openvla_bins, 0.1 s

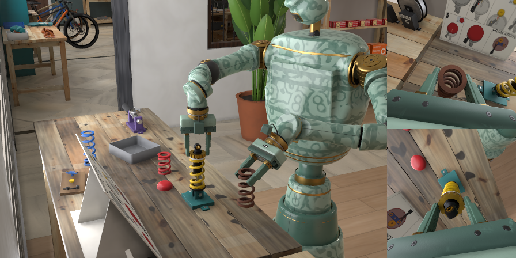R 13 74 1488, 0 94 34, 99 -4 10, 53. L 150 141 1335, -69 71 -17, -50 -28 82, 51. Base. Camera 745, -1 -94 -33

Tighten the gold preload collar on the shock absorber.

128 128 129 128 166 142 99 128 128 128 128 128 128 94 128 128 128
